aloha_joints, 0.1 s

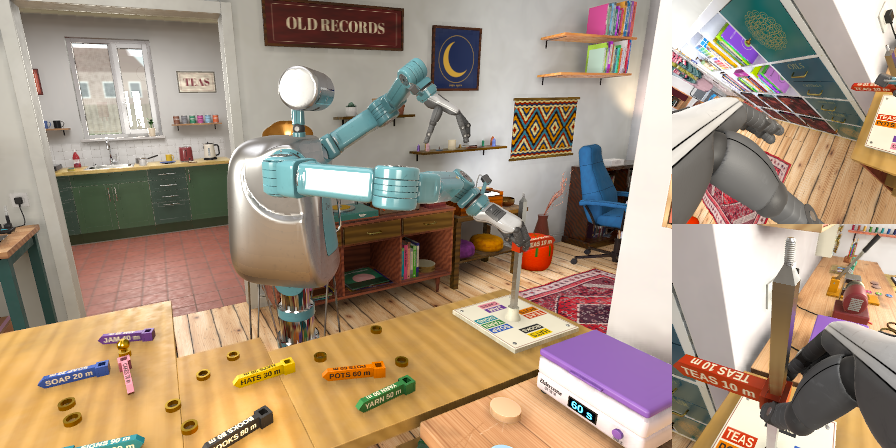R joints 93 31 -97 90 40 -79 141, 643 -175 224, 50 29 -82, 49 -87 -1, 11, tips 15 28 124, 15 63 125, 7 45 63. L joints 124 22 -81 91 84 -97 68, 485 69 482, 0 0 -100, -100 0 0, 96, tips 15 12 123, 21 -106 124, 4 -106 125. Torso joints 384. Base. Camera 295 -1192 559, -12 96 -26, 99 12 -3
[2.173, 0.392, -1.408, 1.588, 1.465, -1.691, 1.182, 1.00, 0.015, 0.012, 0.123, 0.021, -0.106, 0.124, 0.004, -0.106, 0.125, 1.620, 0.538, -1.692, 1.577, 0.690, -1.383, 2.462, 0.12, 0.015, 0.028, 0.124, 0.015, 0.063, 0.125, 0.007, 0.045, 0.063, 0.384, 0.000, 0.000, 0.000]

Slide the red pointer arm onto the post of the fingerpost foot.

[2.172, 0.392, -1.408, 1.588, 1.464, -1.690, 1.181, 1.00, 0.015, 0.012, 0.123, 0.021, -0.106, 0.124, 0.004, -0.106, 0.125, 1.532, 0.516, -1.739, 1.530, 0.604, -1.315, 2.528, 0.00, 0.017, 0.046, 0.119, 0.018, 0.046, 0.120, 0.007, 0.045, 0.062, 0.384, 0.000, 0.000, 0.000]
